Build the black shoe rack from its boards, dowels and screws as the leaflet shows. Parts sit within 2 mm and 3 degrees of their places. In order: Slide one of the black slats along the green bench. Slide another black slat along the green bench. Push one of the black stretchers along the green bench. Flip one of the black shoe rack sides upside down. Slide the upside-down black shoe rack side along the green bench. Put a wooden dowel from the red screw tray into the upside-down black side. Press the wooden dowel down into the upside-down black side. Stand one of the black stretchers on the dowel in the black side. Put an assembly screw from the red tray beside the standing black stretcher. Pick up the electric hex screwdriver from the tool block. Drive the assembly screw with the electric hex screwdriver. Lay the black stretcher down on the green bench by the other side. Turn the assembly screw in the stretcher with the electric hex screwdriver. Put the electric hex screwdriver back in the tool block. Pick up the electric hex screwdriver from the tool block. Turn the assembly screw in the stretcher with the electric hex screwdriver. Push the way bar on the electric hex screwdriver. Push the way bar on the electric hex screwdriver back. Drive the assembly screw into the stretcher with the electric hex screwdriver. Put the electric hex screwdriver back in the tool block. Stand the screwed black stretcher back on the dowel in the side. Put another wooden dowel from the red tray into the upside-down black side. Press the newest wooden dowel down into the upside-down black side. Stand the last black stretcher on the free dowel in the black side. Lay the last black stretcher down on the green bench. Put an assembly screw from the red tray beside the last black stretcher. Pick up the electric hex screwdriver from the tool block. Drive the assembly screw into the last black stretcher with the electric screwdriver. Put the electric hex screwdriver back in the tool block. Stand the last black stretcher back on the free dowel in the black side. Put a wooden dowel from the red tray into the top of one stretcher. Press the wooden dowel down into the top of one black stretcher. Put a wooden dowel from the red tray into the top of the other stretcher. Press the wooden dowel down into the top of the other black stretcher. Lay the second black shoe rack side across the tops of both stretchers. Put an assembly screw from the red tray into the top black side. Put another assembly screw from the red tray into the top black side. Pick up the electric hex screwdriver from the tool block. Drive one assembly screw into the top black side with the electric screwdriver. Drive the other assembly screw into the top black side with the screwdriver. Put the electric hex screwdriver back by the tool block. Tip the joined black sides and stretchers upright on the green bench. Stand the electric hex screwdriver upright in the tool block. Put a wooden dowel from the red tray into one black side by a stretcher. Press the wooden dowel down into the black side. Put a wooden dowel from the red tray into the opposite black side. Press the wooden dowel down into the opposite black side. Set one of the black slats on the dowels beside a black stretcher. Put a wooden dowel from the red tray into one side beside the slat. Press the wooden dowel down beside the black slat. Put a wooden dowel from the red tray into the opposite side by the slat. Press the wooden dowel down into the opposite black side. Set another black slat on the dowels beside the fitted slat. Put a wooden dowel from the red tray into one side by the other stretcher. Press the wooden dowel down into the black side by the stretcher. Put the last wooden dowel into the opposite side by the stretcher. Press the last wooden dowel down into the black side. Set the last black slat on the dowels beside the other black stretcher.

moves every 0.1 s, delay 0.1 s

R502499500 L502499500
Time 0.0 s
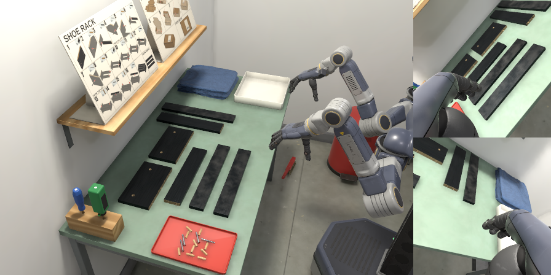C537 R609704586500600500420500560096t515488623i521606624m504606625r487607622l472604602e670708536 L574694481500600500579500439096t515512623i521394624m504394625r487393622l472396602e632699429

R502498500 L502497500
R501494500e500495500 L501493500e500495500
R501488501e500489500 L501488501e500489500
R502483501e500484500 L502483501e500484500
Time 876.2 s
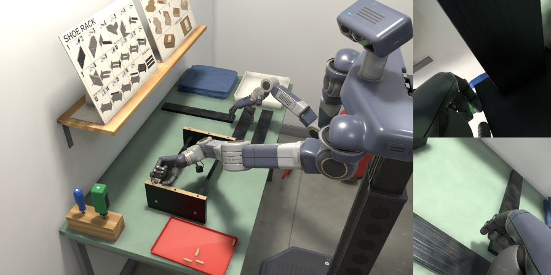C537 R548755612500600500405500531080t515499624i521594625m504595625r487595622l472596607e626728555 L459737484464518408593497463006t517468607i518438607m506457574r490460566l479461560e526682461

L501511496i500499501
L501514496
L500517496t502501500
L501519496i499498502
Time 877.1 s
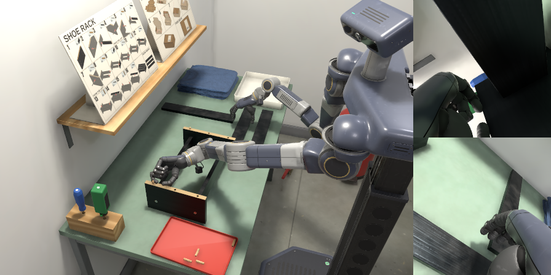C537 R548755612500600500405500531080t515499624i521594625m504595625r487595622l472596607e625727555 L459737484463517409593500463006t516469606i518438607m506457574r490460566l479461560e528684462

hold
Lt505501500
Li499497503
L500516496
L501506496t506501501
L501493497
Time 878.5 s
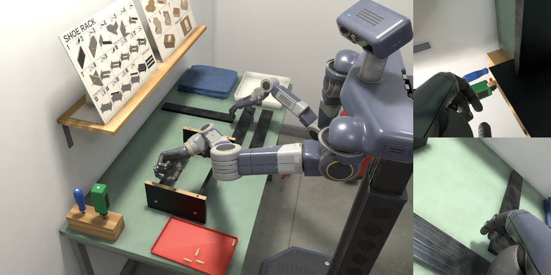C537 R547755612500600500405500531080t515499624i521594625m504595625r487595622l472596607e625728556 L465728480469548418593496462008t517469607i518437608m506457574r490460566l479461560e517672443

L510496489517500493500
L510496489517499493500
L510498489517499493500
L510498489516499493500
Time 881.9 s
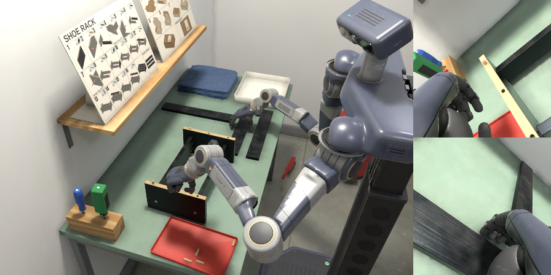C537 R548769611500600500405500532080t515499624i521594625m504594625r487595622l472596607e626730550 L481727466504600499591496459007t517469607i518437608m506457574r490460566l479461560e536683384

R501500500t500506500i500496500m500495500r500497500l500498501
R501499500i500495500r500496500
Rt500506500i500495500m500495500r500496500l500497501
Rt500506500i500495500m500495500r500496500l500496502
Rt500506500i500495500m500495500r500496500
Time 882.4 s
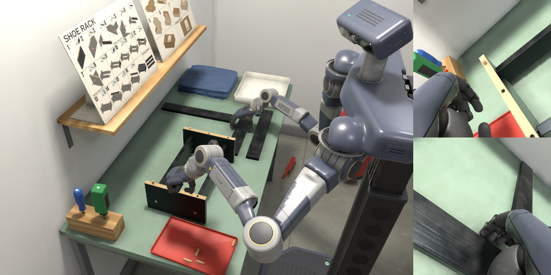C537 R548769611500600500405500532070t515505624i521590625m504590625r487592622l473594608e626730550 L481727466504600499591496459007t517469607i518437608m506457574r490460566l479461560e536683384

Rt500505500i500495500m500495500r500496500l500492501
Rt500505500i500495500m500495500r500496500
Rt500504500i500495500m500495500r500495500l500495500
Rt500499500i500499500m500495500r500495500l500495500
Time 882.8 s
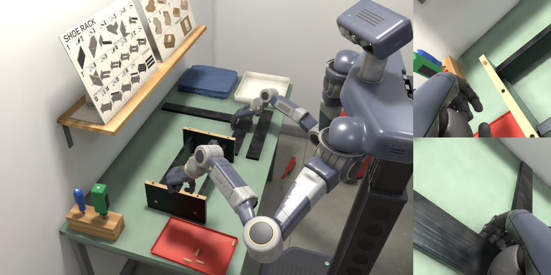C537 R548769611500600500405500532059t515510624i521584625m504584625r487587622l473585609e626730550 L481727466504600499591496459007t517469607i518437608m506457574r490460566l479461560e536683384

Rt500510500i500495500m500498500r500493500
Rt502532494i500484498m500493499
Rt504550483i500475495m500488497r500493499
R501499500t505554480i500472494m500486497r500492499
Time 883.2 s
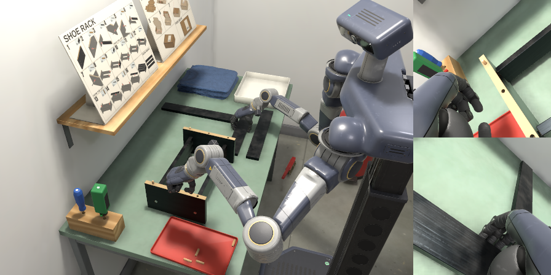C537 R548769611500600500405500532055t515512624i521582625m504582625r487582622l473580609e626730550 L481727466504600499591496459007t517469607i518437608m506457574r490460566l479461560e536683384

R501495500t505554478i499469493m500483496l500499500
R501489499m500482496l500497500
R501481499
R500473499i500468492r501491499
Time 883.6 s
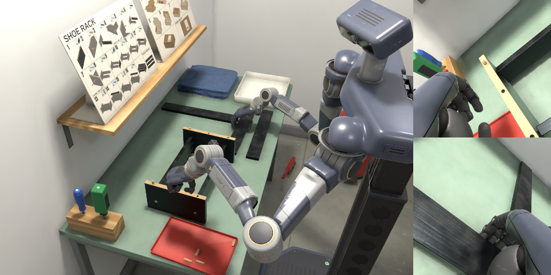C537 R548767611500600500405500532053t517514624i520582625m504582625r487582622l473579609e626730551 L481727466504600499591496459007t517469607i518437608m506457574r490460566l479461560e536683384

R498465497
R495459494
R494453493e497492521
R493449492t502553478e496489526
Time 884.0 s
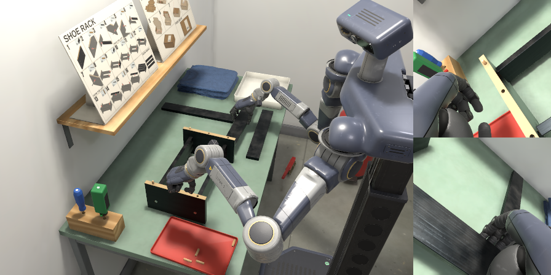C537 R546753610500600500405500532053t518514625i520582625m503582625r487581622l473577609e625729555 L481727466504600499591496459007t517469607i518437608m506457574r490460566l479461560e536683384

R493448491e493487529
R493448491e490485530
R493447492e487482532
R493447492e485479532
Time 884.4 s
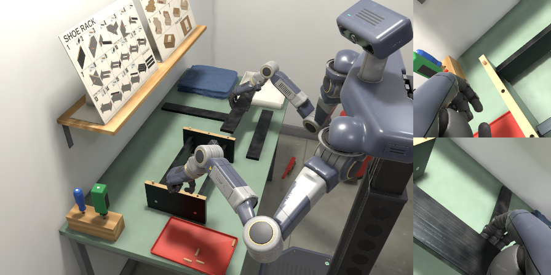C537 R543731606500600500405500532053t517514625i520582625m503582625r487581622l473577609e622723567 L481727466504600499591496459007t517469607i518437608m506457574r490460566l479461560e536683384

R493448491t501553478e483476532
R492449489500501500500e480473530
R486454484e476473526
R479461477
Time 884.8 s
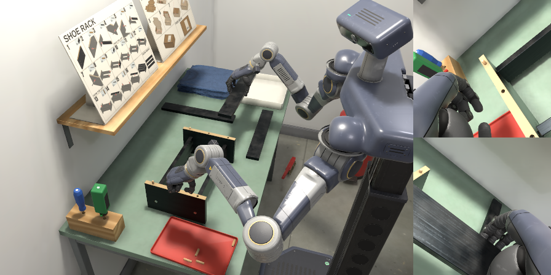C537 R540708603500600500405500532053t517514625i520582625m503582625r487582622l473577609e615713580 L481727467504600499591496459007t517469607i518437608m506457574r490460566l479461560e536683384

R472475469
R467488463
R465496461499501500500t501553478
R465498462
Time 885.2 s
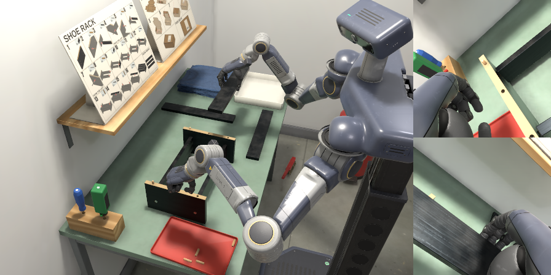C537 R527697590500600500406500533053t516514625i520582625m503582625r487582622l473577609e602705585 L481727466504600499591496459007t517469607i518437608m506457574r490460566l479461560e536683384

R465499462
R466499461e471489491
R466499461e471488490
R465498462500501501500e469488487
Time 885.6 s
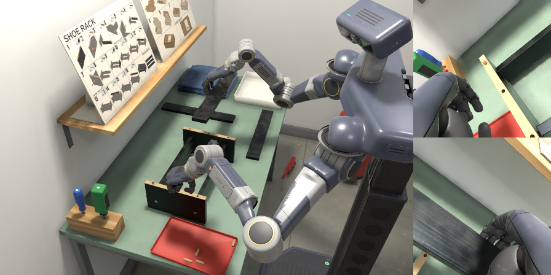C537 R511697573501600499406501534053t515514625i520582625m503582625r487582622l473577609e588701581 L481727466504600499591496459007t517469607i518437608m506457574r490460566l479461560e537683384

R465498462e469487484
R465498462e470486482
R466499462e471486480
R466500462e471486477
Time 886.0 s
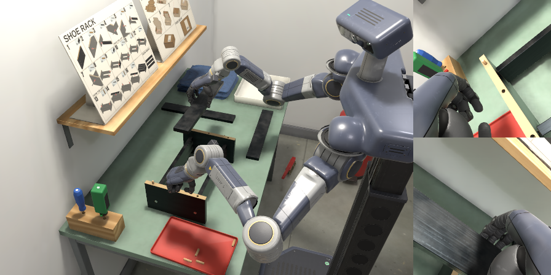C537 R495697556500600499406501535053t515514625i520582625m503582625r487582622l473577609e575695574 L481727466504600499591496459007t517469607i518437608m506457574r490460566l479461560e537683384

R466505463500501501500e474487475
R468512465e479491475
R474524470e487500477
R479535477e494507481
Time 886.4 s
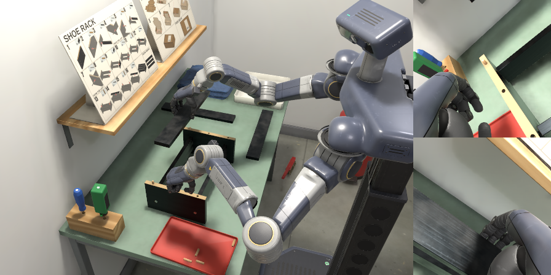C537 R480700540500600499406501535053t515514625i520582625m503582625r487582622l473577609e563689564 L481727466504600499591496459007t517469607i518437608m506457574r490460566l479461560e537683384

R484542483e499511485
R488542487
R491537489t501553478
R493530491
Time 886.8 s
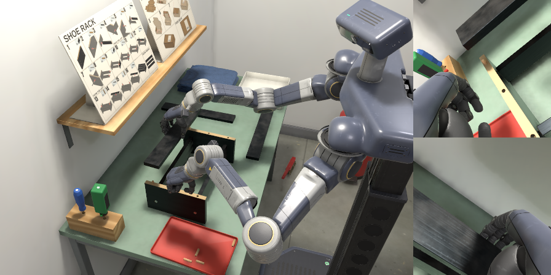C537 R471717531500600499406500535053t515514625i520582625m503582625r487582622l473577609e562693556 L481727466504600499591496459007t517469607i518437608m506457574r490460566l479461560e537683384

R496522494
R498515496
R499507499
hold
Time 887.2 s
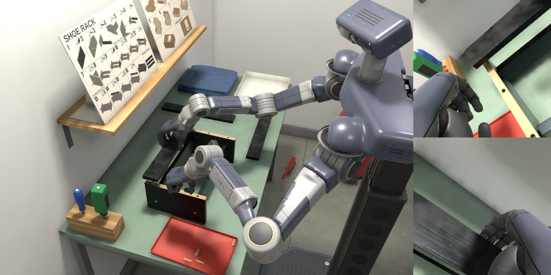C537 R468728527500600499406500535053t513514624i520582625m503582625r487583622l473577609e562696553 L481727466504600499591496459007t517469607i518437608m506457574r490460566l479461560e537683384

R502498501
hold
hold
Rt505553478i501469493m501482496r501491499
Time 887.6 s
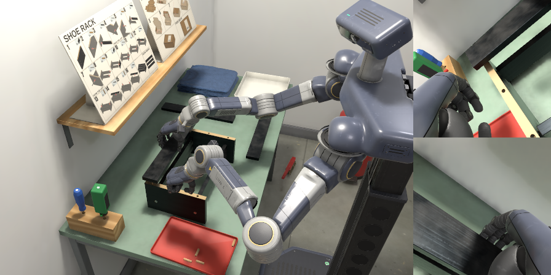C537 R468728527499600499406500535053t513514624i520582625m503583625r487583622l473577609e562697553 L481727466504600499591496459007t517469607i518437608m506457574r490460566l479461560e537683384

hold
R502498502
hold
hold
R502499500
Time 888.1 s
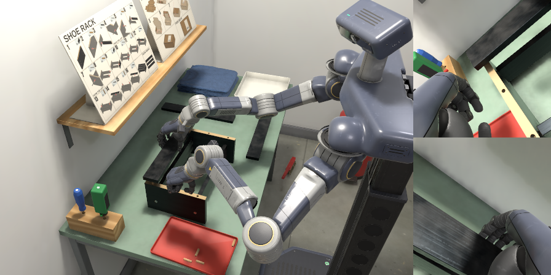C537 R468728528500600499406500535053t513514624i521582625m504583625r487583622l473577609e563697553 L481727466504600499591496459007t517469607i518437608m506457574r490460566l479461560e537683384

hold
R502500500499501500500
R502503500t506553478
R503505499499501499500
R503505499
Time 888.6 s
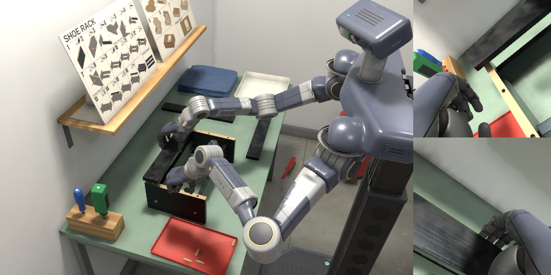C537 R468730527500600498407501536053t513514624i521582625m504583625r487583622l473577609e563697553 L481727466504600499591496459007t517469607i518437608m506457574r490460566l479461560e537683384

R502502500500501500500
hold
hold
R502498500
R502498500501500501500t506553478i499469493r500491499
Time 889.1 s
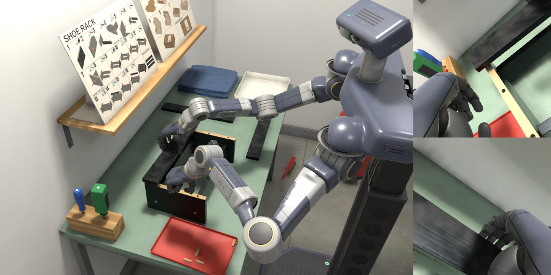C537 R469731527500600498407501537053t514514624i521582625m504583625r487583622l473577609e563698552 L481727466504600499591496459007t517469607i518437608m506457574r490460566l479461560e537683384

hold
hold
R502499501
hold
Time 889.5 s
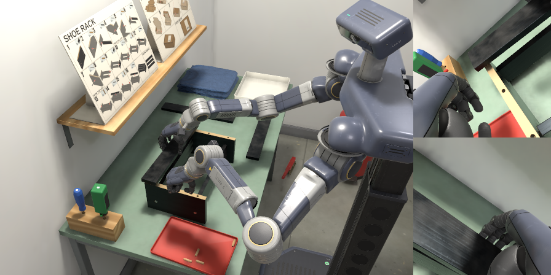C537 R469731527500600499407500537053t515514625i521582625m504582625r487583622l473577609e563698552 L481727466504600499591496459007t517469607i518437608m506457574r490460566l479461560e537683384

R502499501500499500500
hold
R502498501500500500500
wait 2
R501498501500499500500
